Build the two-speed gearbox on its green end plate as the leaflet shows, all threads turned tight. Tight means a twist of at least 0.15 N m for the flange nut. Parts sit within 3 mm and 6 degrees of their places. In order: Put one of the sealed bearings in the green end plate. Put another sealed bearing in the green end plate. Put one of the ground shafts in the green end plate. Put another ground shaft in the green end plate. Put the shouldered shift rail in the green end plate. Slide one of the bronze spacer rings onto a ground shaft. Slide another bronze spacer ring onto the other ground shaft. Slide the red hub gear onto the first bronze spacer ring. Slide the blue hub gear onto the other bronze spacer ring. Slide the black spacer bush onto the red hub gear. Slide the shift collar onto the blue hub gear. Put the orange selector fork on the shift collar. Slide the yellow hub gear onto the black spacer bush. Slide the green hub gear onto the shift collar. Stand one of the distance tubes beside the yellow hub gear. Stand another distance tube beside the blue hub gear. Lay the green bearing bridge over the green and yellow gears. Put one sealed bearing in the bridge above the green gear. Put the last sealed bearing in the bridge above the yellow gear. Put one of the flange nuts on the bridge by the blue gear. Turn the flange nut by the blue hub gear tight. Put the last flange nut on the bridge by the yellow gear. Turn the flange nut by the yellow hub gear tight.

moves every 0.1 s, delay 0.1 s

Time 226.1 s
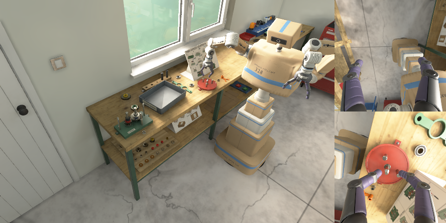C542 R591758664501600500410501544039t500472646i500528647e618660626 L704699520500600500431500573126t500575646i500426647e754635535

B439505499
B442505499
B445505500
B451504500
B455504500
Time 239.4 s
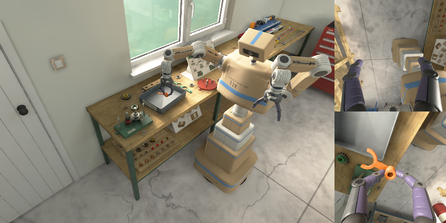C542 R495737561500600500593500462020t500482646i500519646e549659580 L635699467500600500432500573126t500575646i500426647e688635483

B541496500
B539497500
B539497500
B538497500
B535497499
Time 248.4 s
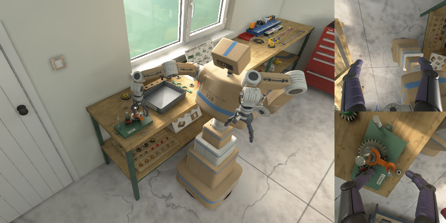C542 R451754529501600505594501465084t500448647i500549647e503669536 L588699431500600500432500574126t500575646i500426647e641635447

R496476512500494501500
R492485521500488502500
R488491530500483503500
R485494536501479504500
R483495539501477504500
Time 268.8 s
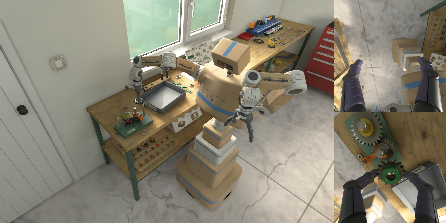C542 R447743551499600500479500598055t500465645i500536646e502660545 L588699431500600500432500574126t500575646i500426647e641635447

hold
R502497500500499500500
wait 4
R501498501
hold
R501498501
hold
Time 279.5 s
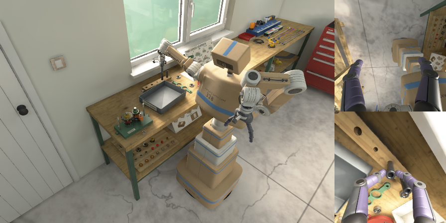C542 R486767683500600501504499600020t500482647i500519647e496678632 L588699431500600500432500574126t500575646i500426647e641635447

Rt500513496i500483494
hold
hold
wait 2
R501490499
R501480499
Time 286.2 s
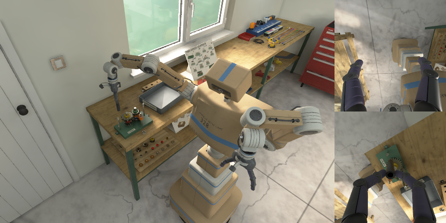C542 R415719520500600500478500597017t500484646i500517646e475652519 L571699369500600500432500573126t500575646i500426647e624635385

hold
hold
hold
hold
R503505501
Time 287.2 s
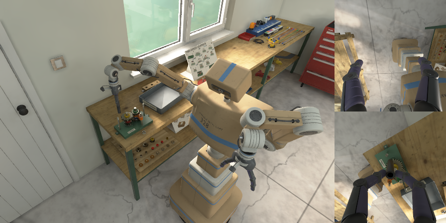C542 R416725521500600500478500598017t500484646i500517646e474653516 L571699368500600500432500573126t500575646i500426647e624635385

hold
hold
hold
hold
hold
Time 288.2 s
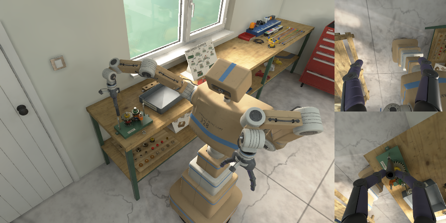C542 R413729517501600500478500598017t500484646i500517646e472656516 L571699368500600500432500573126t500575646i500426647e624635385

R501507498
R502506500
R502505500
R502503500
hold
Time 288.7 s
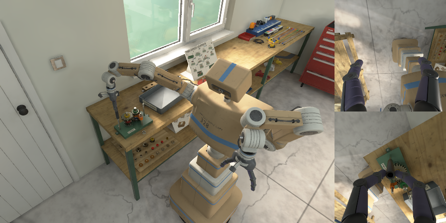C542 R412733516502600500478500598017t500484646i500517646e470659514 L571699368500600500432500573126t500575646i500426647e624635385

hold
hold
hold
R502503500
R502510500
R502517500
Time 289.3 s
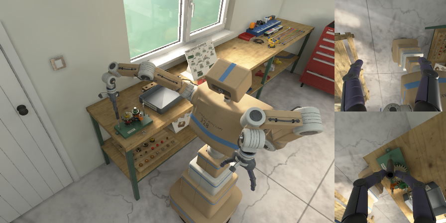C542 R412735516502600500478500598017t500484646i500517646e470660514 L571699368500600500432500573126t500575646i500426647e624635385

R502522500
R502526500501500500500
R502528500
R502528501
R502527501
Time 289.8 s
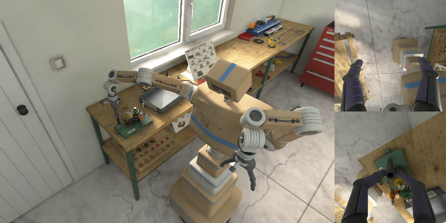C542 R412749516502600501478500598017t500484646i500517646e467666508 L571699368500600500432500573126t500575646i500426647e624635385

R502523500
R502518500
R502512500
R502507500
R502503500
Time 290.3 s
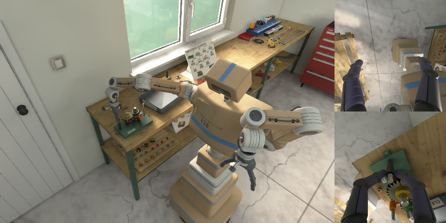C542 R412761516502600501478500598017t500484646i500517646e465673505 L571699368500600500432500573126t500575646i500426647e624635385

R502501500
hold
hold
R502498500
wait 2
Rt500505498i500492498
Rt500501500i500499500
Rt500498500i500502500
Rt500496500i500504500
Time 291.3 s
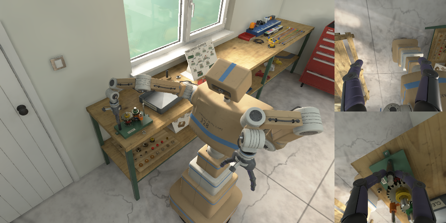C542 R412762516502600501478500598019t500483646i500518646e464674505 L571699368500600500432500573126t500575646i500426647e624635385

Rt500495500i500504500
hold
Rt500497500
Rt500498500i500501500
Ri500501500
Ri500501500
Ri500501500
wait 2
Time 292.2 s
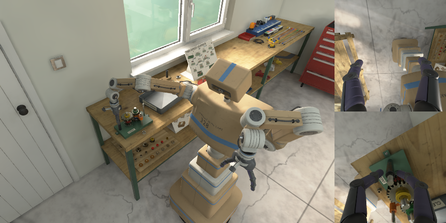C542 R412762516502600501478500598030t500476646i500523646e464674505 L571699368500600500432500573126t500575646i500426647e624635385

R502490500t500497500i500503500
R502480500
R502469501
R503465503
R507471509500501500500
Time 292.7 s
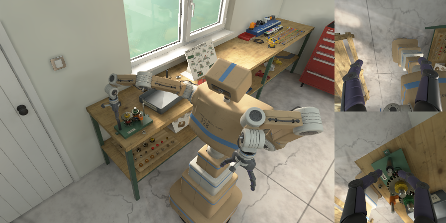C542 R412752516502600501478500598036t500473646i500526647e466670506 L571699368500600500432500573126t500575646i500426647e624635385

R510480518500502500500
R516488530500502500500
R521494541500503500500e504490507
R523497546500504500500
R524498549500504500500
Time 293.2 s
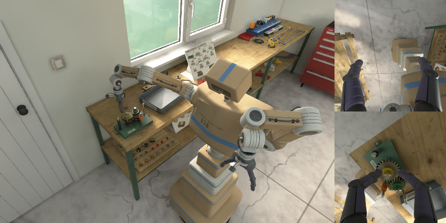C542 R419745532501600500482500598036t500473646i500526647e469662509 L571699368500600500432500573126t500575646i500426647e624635385

R524499549500504500500
R525501550501504500500
R524501548501504500500
R525501550501504500500
R525501549500504500500
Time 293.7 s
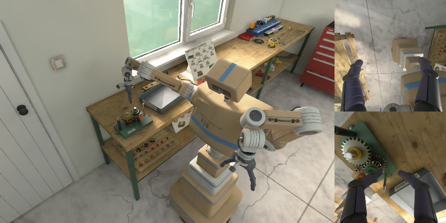C542 R432746559501600500490500600036t500473646i500526647e468661518 L571699368500600500432500573126t500575646i500426647e624635385

R524500549500504500500
R525500550501504500500e503501535
R524501549501504500500
R524501549500504500500
R524501548500504500500
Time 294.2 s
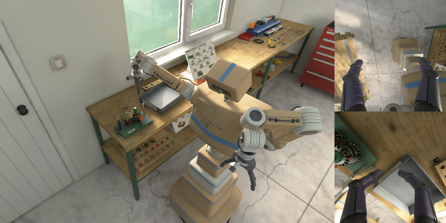C542 R445747586500600500498500600036t500473646i500526647e469662537 L571699368500600500432500573126t500575646i500426647e624635385

R521500543501504500500
R518500536501503501500
R513500525501502501500
R509499516
R505498508
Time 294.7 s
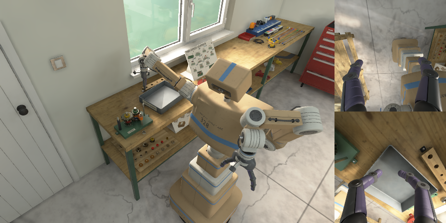C542 R454748605500600499503501600036t500473646i500526647e475666556 L571699368500600500432500573126t500575646i500426647e624635385

hold
hold
hold
hold
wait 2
R501498499
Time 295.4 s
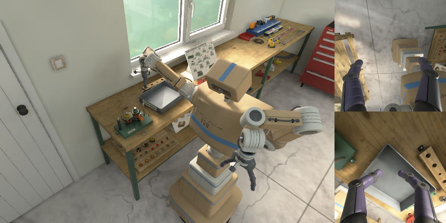C542 R454748607500600500503500600036t500473646i500526647e476666557 L571699368500600500432500573126t500575646i500426647e624635385

hold
R501498500
hold
hold
B495498500
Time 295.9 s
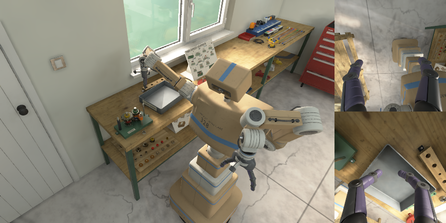C542 R454748607500600500503500600036t500473646i500526647e476666557 L571699368500600500432500573126t500575646i500426647e624635385

B487495500
B478492500
B468488500
B460485500
B453483500
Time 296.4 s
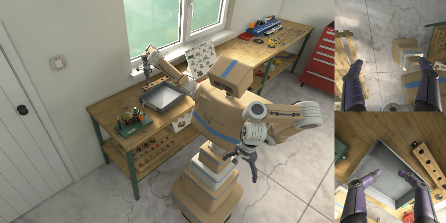C542 R460748618500600500503500600036t500473646i500526647e480666567 L577699379500600500432500573126t500575646i500426647e629635394

B448481499
B442478499
B438476500
B436476500
B436477500
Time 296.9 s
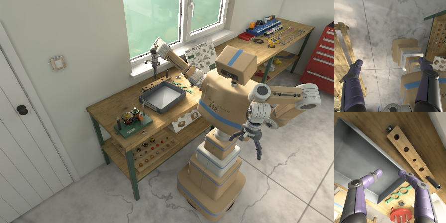C542 R474748647500600500503500600036t500473646i500526647e494666594 L591699409500600500432500573126t500575646i500426647e642635422

B437477500
B440477499
B444479499
B449481500
B455483500
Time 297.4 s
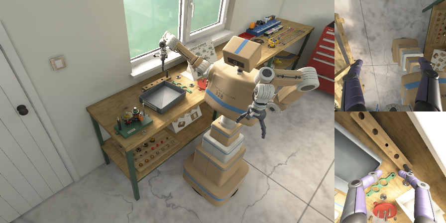C542 R490748679500600500503500600036t500473646i500526647e510666626 L607699440500600500432500574126t500575646i500426647e658635453

B463486500
B471489500
B480492500
B489496500
hold
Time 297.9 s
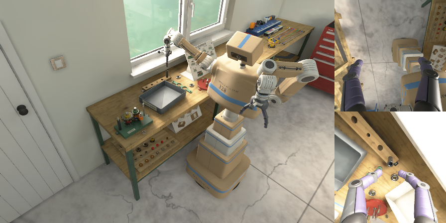C542 R498748695500600500503500600036t500473646i500526647e519666644 L615699456500600500432500574126t500575646i500426647e667635471

hold
hold
hold
hold
hold
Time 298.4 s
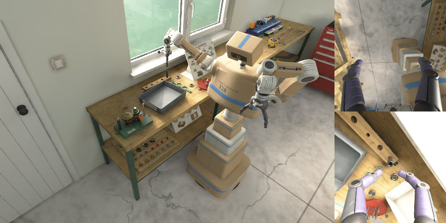C542 R498748694500600500503500600036t500473646i500526647e520666645 L615699456500600500432500574126t500575646i500426647e668635472

hold
hold
R501501500500503500500
R501504500500506500500
R502507499500509500500
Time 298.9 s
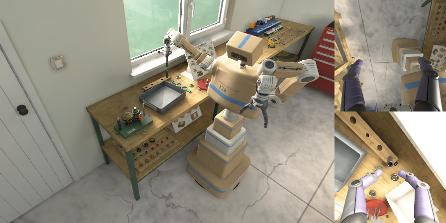C542 R498749694500600500506500600036t500473646i500526647e520666645 L615699456500600500432500574126t500575646i500426647e668635472

R502509499500512500500
R501508499500512500500
R501507500500510500500
R501505499500507501500
R501503500500505501500
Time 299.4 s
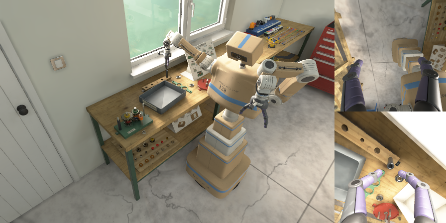C542 R498754694500600500525500597036t500473646i500526647e519668645 L615699456500600500432500574126t500575646i500426647e668635472

R501500500500503500500
hold
hold
hold
R502499500
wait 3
R502505500
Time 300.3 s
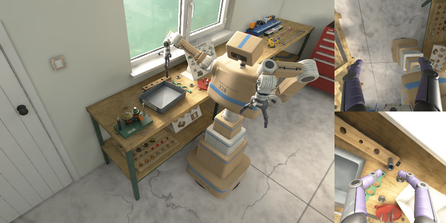C542 R498755694500600500529500596036t500473646i500526647e519668645 L615699456500600500432500574126t500575646i500426647e668635472

R502512500
R502518500500501500500
R502520501
R501516500
R501511500
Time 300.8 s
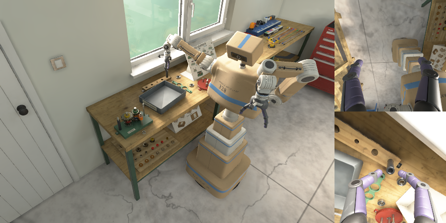C542 R498763694500600500530500595036t500473646i500526647e517672646 L615699456500600500432500574126t500575646i500426647e668635472

R502505500 L502499500
R501502500
R501500500
hold
hold
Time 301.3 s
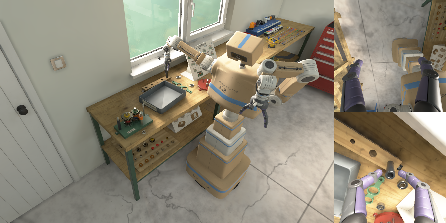C542 R498767694500600500530500595036t500473646i500526647e516675646 L615699456500600500432500574126t500575646i500426647e668635472

Rt500512500i500488500
Rt500504499i500495499
Rt500504500i500496500
Rt500505500i500495500
Rt500504500i500496500
Rt500505500i500495500
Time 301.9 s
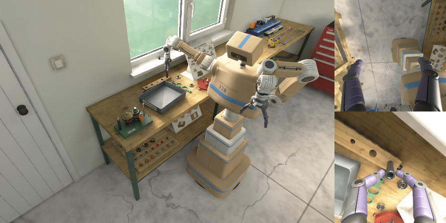C542 R498767694500600500530500595020t500482646i500519647e516675646 L615699456500600500432500574126t500575646i500426647e668635472

Rt500502499i500496499
Rt500507497i500490496
Rt500511495i500485493
Ri500485494
Rt500511496i500484494
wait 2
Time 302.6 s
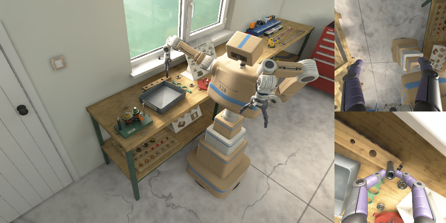C542 R498767694500600500530500595016t500484646i500517646e516675646 L615699456500600500432500574126t500575646i500426647e668635472

R501490500
R501480500
R502469499
R502462498
R498464492
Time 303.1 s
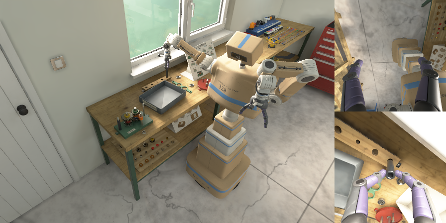C542 R498757694500600500530500595016t500484646i500517646e517671645 L615699456500600500432500574126t500575646i500426647e668635472

R494472484
R488479472500500500500
R483482462
R480482455e495484463
R479481453e499484464
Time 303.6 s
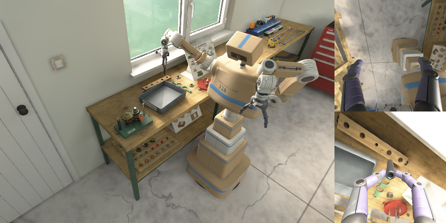C542 R492745680500600501530500595016t500484646i500517646e517662634 L615699456500600500432500574126t500575646i500426647e668635472

R479481452e501487466
R479481452e502489469
R479481452e504489472
R479481453e505490476
R479481453e506492480
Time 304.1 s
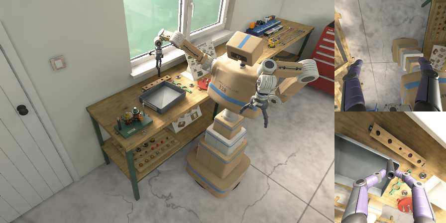C542 R479736654500600501530499595016t500484646i500517646e517654615 L615699456500600500432500574126t500575646i500426647e668635472

R479481453e506493484
R479482453e506494489
R479481453e505495493
R479481452e502497498
R480482455e499501502
